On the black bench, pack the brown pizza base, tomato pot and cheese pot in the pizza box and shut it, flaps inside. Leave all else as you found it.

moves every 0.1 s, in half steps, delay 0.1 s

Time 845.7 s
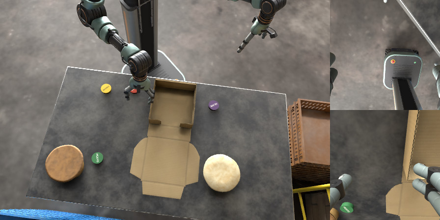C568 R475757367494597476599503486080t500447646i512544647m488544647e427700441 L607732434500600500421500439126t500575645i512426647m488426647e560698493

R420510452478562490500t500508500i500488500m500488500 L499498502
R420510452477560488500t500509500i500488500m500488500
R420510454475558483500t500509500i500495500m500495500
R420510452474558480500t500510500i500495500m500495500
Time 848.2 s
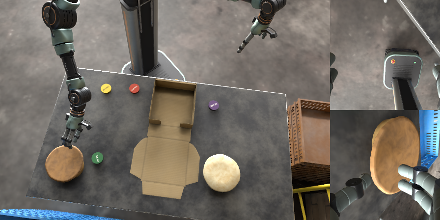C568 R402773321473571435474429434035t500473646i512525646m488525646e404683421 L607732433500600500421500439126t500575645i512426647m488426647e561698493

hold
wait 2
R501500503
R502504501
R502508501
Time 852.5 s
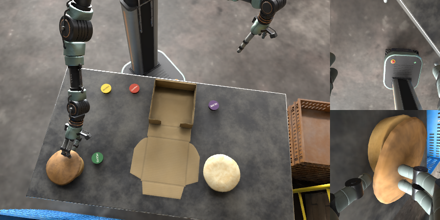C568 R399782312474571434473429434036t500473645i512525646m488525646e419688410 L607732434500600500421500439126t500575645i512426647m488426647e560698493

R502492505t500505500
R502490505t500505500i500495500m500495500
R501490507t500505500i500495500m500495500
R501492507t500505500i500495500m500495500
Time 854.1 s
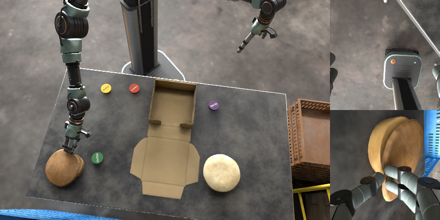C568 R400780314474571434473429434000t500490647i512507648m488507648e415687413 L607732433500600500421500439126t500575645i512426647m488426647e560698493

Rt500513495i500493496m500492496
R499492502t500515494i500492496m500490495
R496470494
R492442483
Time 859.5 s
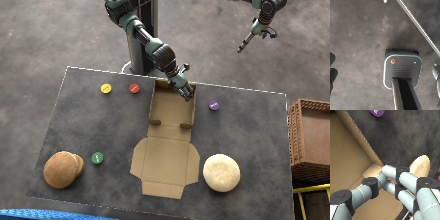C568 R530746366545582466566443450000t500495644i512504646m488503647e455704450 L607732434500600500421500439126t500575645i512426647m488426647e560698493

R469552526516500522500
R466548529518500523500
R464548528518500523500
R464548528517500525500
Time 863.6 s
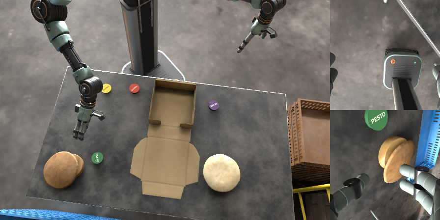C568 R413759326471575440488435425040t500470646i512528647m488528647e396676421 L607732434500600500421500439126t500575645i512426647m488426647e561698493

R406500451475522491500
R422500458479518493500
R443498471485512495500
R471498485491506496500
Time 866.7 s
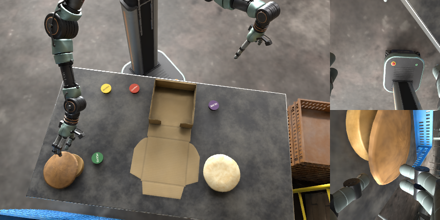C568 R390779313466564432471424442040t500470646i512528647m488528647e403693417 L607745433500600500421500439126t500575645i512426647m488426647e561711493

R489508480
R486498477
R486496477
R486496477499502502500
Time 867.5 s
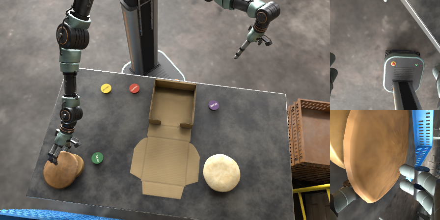C568 R386782304465564432471423443040t500470646i512528647m488528647e414695407 L607745433500600500421500439126t500575645i512426647m488426647e561711493

hold
hold
R502496505495500502500t500504500i500495500m500496500
R503494508492500503500t500505500i500494500m500495500
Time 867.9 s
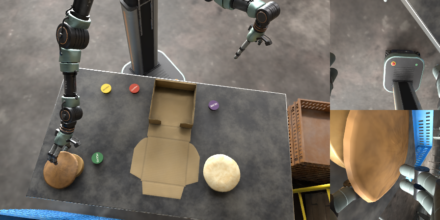C568 R386781304465564432471423443040t500470646i512528647m488528647e414695407 L607745434500600500421500439126t500575645i512426647m488426647e560711493

R504494511489500504500t500505500m500495500
R504494511489500506500t500505500i500494500m500495500
R504494511489500506500t500505500i500494500m500495500
R503494508489500506500t500505500i500494500m500495500
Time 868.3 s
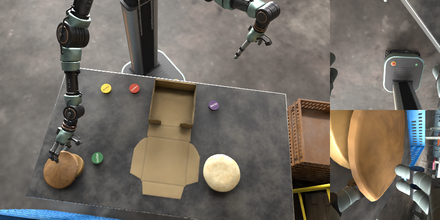C568 R387781306463558427474418449028t500477646i512521647m488522647e414697410 L607745434500600500421500439126t500575645i512426647m488426647e561711493

R501494507489500506500t500505500i500494500m500495500
R503494508489500504500t500505500i500494500m500495500
R503494508489500504500t500505500i500494500m500495500
R503494508489500506500t500505500i500494500m500495500
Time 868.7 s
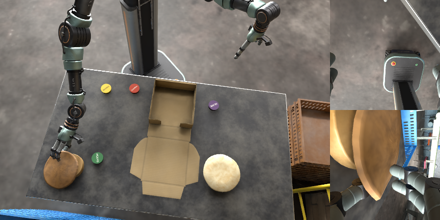C568 R387780306461551423477414455016t500482646i512514647m488516647e414698412 L607745433500600500421500439126t500575645i512426647m488426647e561711493

R503496508489500506500t500505500i500494500m500495500
R504494506489500506500t500506500i500494500m500495500
R502494505489500506500t500506500i500494500m500495500
R502494505489500504500t500506500i500493500m500495500
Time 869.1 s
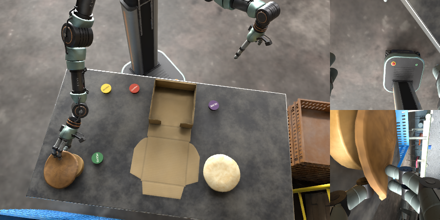C568 R388780307459543420481410462004t500488646i512508647m488511647e416700413 L607745433500600500421500439126t500575645i512426647m488426647e561711493

R500496504492500503500t500506499i500493499m500494500
Rt500507499m500494500
Rt500503499m500493499
Rt500504498
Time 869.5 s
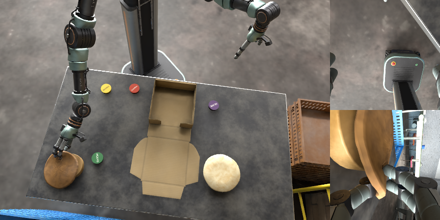C568 R388779307458539418483408466000t500490647i512505648m488507648e419701412 L607745433500600500421500439126t500575645i512426647m488426647e561711493

Rt500508497i500492497m500494497
Rt500512495i500490495m500493496
Rt500513494i500489495m500492496
Ri500489495
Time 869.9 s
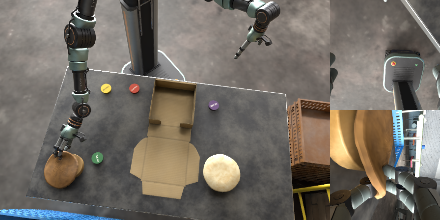C568 R388779307458539418483408466000t500491647i512504648m488505647e419701412 L607745433500600500421500439126t500575645i512426647m488426647e561711493

hold
hold
hold
hold
Rt500510496
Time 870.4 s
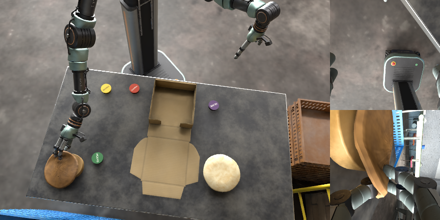C568 R388779307458539418483408466000t500493645i512504648m488505647e419701412 L607745433500600500421500439126t500575645i512426647m488426647e561711493

hold
hold
hold
hold
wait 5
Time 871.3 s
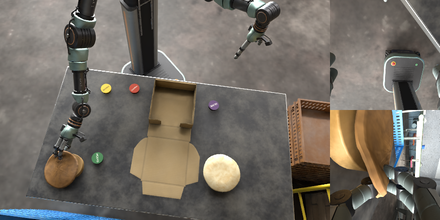C568 R388779307458539418483408466000t500493646i512504648m488505647e419701412 L607745433500600500421500439126t500575645i512426647m488426647e561711493

hold
hold
hold
hold
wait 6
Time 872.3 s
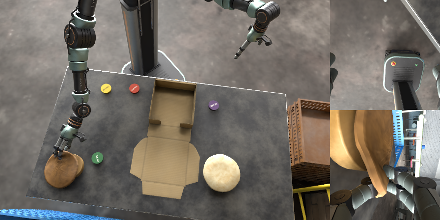C568 R388779307458539418483408466000t500493646i512503648m488505647e419701412 L607745433500600500421500439126t500575645i512426647m488426647e561711493

hold
hold
hold
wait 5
R501478498505496498500
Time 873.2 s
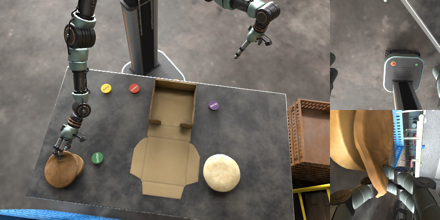C568 R388779307458539418483408466000t500492646i512503648m488505647e419701412 L607745433500600500421500439126t500575645i512426647m488426647e561711493

R501460492511494494500
R501444487517492492500
R504440486519490491500
R507436483521488492500
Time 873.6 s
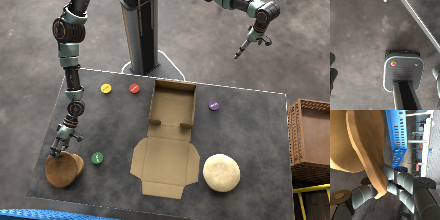C568 R388772305463547420480412457000t500492646i512503648m488505647e409697415 L607745433500600500421500439126t500575645i512426647m488426647e561711493

R512430483521488492500
R516422483518488493500
R518422484518490493500
R520420485517490492500
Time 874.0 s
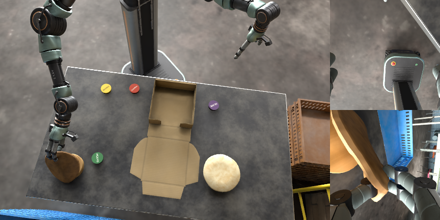C568 R391758301472559424480420444000t500492646i512504648m488506647e395683413 L607745433500600500421500439126t500575645i512426647m488426647e561711493

R522420484516490494500
R522426485515490496500
R518436488512492497500
R514452493508494497500
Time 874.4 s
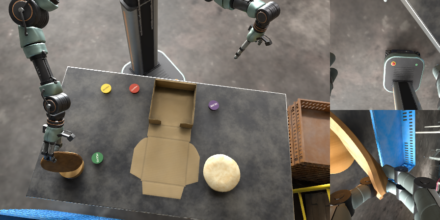C568 R395744298480568430482427434000t500491647i512504648m488505647e388664405 L607745433500600500421500439126t500575645i512426647m488426647e561711493

R509474500
R503488503501500498500
hold
hold
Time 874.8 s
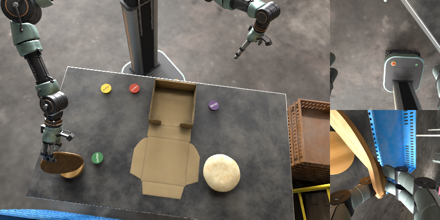C568 R397740297482570431482429432000t500490647i512504648m488504647e388654400 L607745433500600500421500439126t500575645i512426647m488426647e561711493

hold
hold
R499494506
hold
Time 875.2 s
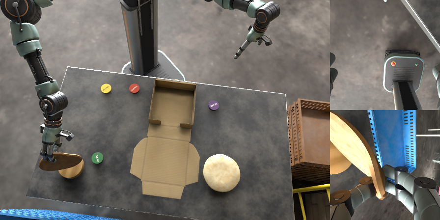C568 R396740297482570431482429432000t500490647i512504648m488504646e388653400 L607745433500600500421500439126t500575645i512426647m488426647e561711494

hold
hold
hold
hold
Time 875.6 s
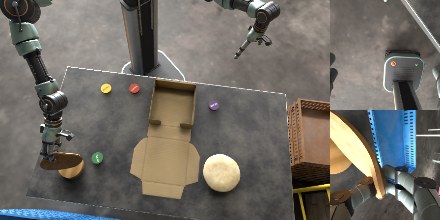C568 R396739297482570431482429432000t500490647i512504648m488503646e388652400 L607745433500600500421500439126t500575645i512426647m488426647e561711494

hold
hold
hold
hold
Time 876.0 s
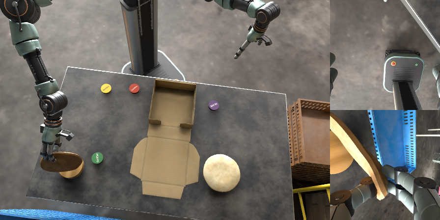C568 R396739297482570431482429432000t500492646i512504648m488504647e388652400 L607745433500600500421500439126t500575645i512426647m488426647e561711493

hold
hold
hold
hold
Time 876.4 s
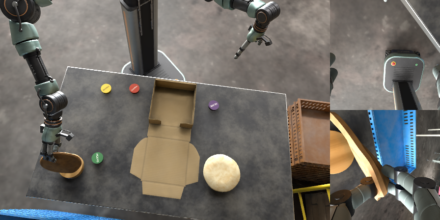C568 R396740297482570431482429432000t500491647i512503648m488503646e388652400 L607745433500600500421500439126t500575645i512426647m488426647e561711493

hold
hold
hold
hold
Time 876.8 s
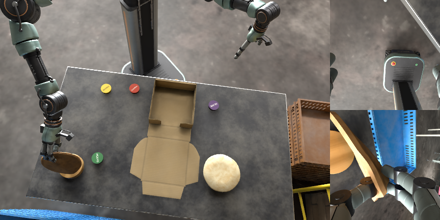C568 R396740297482570431482429432000t500491647i512503648m488502645e388652400 L607745433500600500421500439126t500575645i512426647m488426647e561711493

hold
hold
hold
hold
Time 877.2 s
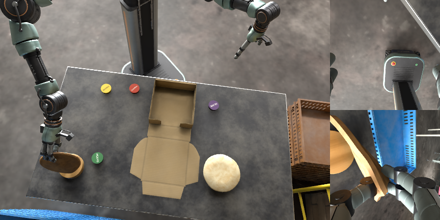C568 R396740297482570431482429432000t500491647i512503648m488503646e388652400 L607745433500600500421500439126t500575645i512426647m488426647e561711493

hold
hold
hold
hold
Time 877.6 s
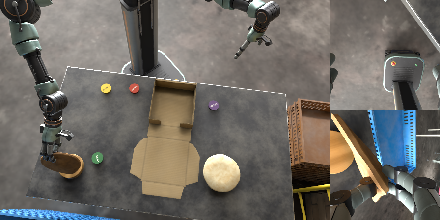C568 R396740297482570431482429432000t500491647i512504648m488503646e388652400 L607745433500600500421500439126t500575645i512426647m488426647e561711493

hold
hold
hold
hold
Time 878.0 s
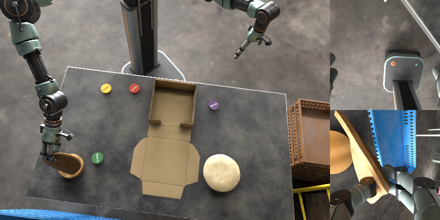C568 R396740297482570431482429432000t500490647i512504648m488504646e388652400 L607745433500600500421500439126t500575645i512426647m488426647e561711493

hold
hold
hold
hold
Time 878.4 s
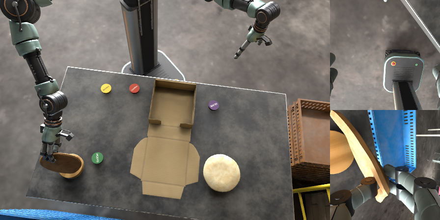C568 R396740297482570431482429432000t500492646i512505649m488505647e388652400 L607745433500600500421500439126t500575645i512426647m488426647e561711493

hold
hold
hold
R523492517502500505500
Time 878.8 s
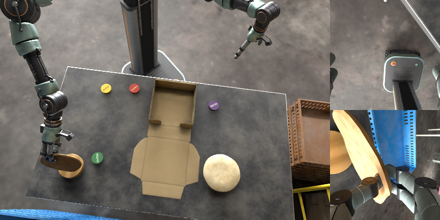C568 R396739297482570431482429432000t500494645i512506649m488506648e388652400 L607745433500600500421500439126t500575645i512426647m488426647e561711493

R550486530506498511500
R575480543507494514500
R591478551508490512500
R600478556510486511500e518452469
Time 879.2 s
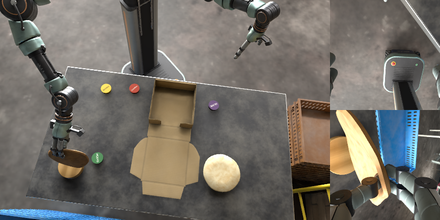C568 R407738302479571433489430429000t500494645i512507649m488506648e389648397 L607745433500600500421500439126t500575645i512426647m488426647e561711494

R599478558511484509500e511478485
R597476557511482505500e500504500
R597478557510482502500e488546523
R596478555511478500500e486568531
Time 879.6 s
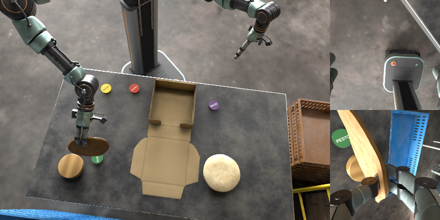C568 R428734313482575437501436423000t500494645i512507649m488507648e391643394 L607745433500600500421500439126t500575645i512426647m488426647e561711494

R600478556509476500500e491586535
R599478554507476499500e502596536
R600486556506476496500
R601490555504474495500
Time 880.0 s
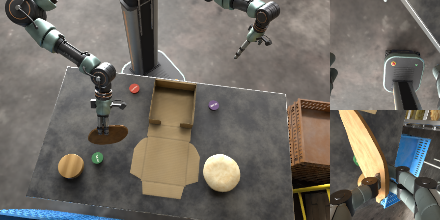C568 R448730324492579439513441421000t500494645i512506649m488507648e389659401 L607745434500600500421500439126t500575645i512426647m488426647e560711493

R600494556502474496500
R600496556502474496500
R598498556500474496500
R600498556499472493500
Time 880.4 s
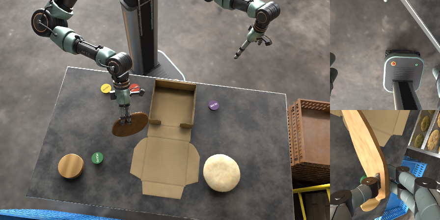C568 R469730334505581441526442423000t500494645i512507649m488507648e397683410 L607745433500600500421500439126t500575645i512426647m488426647e561711493

R598500556499472493500
R600498556499470493500
R598498556501472494500
R600498556499472493500
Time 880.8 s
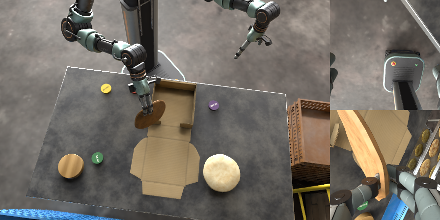C568 R489730345521579443538440430000t500494645i512507649m488507648e414703423 L607745433500600500421500439126t500575645i512426647m488426647e560711493

R599498554499472493500
R600500556499470493500
R596498555500470491500
R596500555500470491500
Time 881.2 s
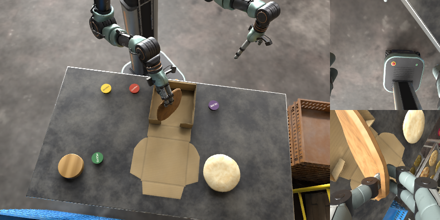C568 R510730356535578448549437439000t500494645i512507649m488507648e437715438 L607745434500600500421500439126t500575645i512426647m488426647e560711493

R593500551497472492500
R579500543497476492500
R557498534499480493500
R529496519500488496500
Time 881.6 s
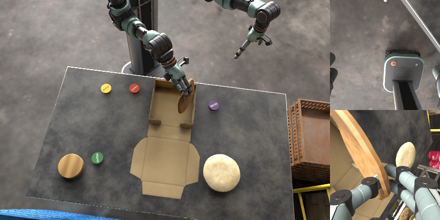C568 R529730365548575454555434450000t500494645i512507650m488508648e457716452 L607745434500600500421500439126t500575645i512426647m488426647e560711493

hold
R497498501
hold
hold
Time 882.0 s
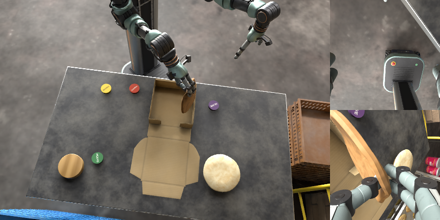C568 R531730366551574456556433452000t500494645i512507650m488508648e460716454 L607745434500600500421500439126t500575645i512426647m488426647e560711493

R499498502
R500500500
R498500499
hold
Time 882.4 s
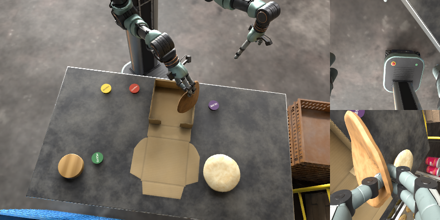C568 R531731366551574456556433451000t500494645i512507650m488507648e460716454 L607745434500600500421500439126t500575645i512426647m488426647e560711493

hold
hold
hold
hold
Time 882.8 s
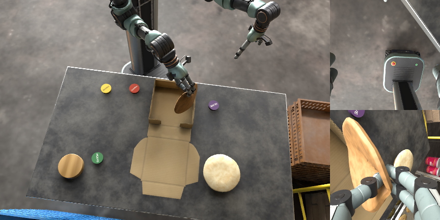C568 R531731366551574456556433451000t500492646i512505648m488505647e460716453 L607745434500600500421500439126t500575645i512426647m488426647e560711493

hold
hold
hold
hold
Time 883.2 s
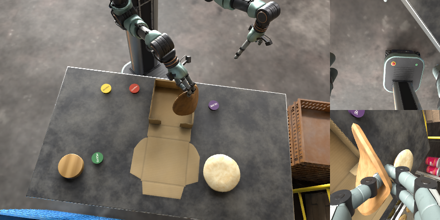C568 R531731366551574456556433451000t500492646i512505649m488505647e460716453 L607745434500600500421500439126t500575645i512426647m488426647e560711493

hold
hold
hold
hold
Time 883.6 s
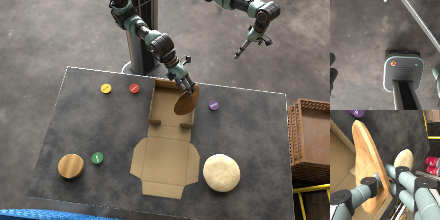C568 R531731366551574456556433451000t500492646i512505649m488505647e460716453 L607745434500600500421500439126t500575645i512426647m488426647e560711493

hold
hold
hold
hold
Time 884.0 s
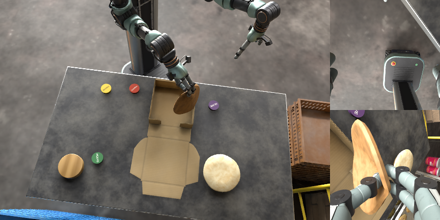C568 R531731366551574456556433451000t500492646i512506649m488505647e460716453 L607745434500600500421500439126t500575645i512426647m488426647e560711493

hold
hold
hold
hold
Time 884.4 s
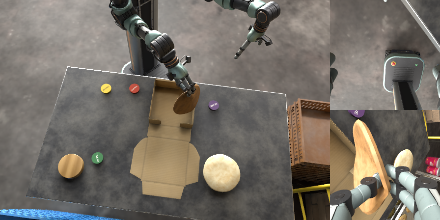C568 R531731366551574456556433451000t500492646i512506649m488505647e460716453 L607745434500600500421500439126t500575645i512426647m488426647e560711493

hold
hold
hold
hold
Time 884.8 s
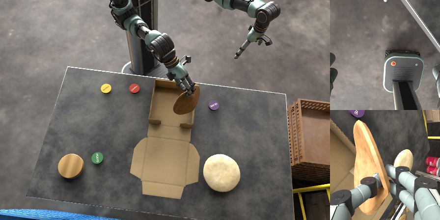C568 R531731366551574456556433451000t500492646i512506649m488505647e460716453 L607745434500600500421500439126t500575645i512426647m488426647e560711493

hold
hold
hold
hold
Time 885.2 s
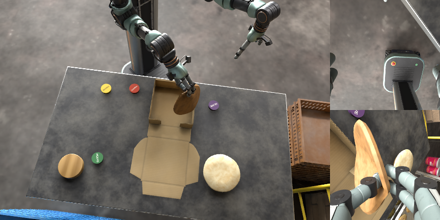C568 R531731366551574456556433451000t500492646i512505649m488505647e460716453 L607745434500600500421500439126t500575645i512426647m488426647e560711493

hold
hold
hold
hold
